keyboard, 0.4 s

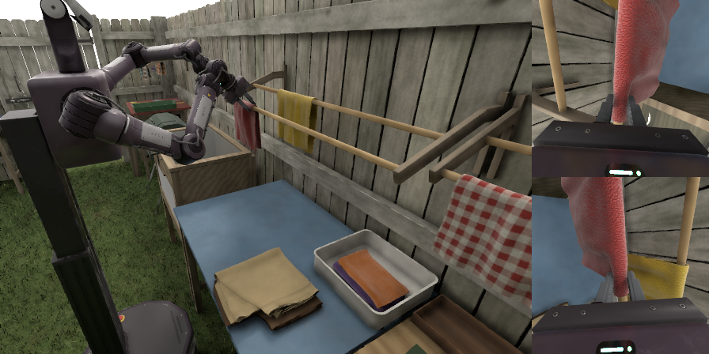R -68 255 1212, 59 74 32, 66 -67 35, 24. L -157 256 1376, 58 75 32, -66 66 -36, 24. Base. Camera 811, 0 44 90, 100 1 0

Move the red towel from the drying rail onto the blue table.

R> a1 r2 s1 x3 L> a2 r3 s1 x2
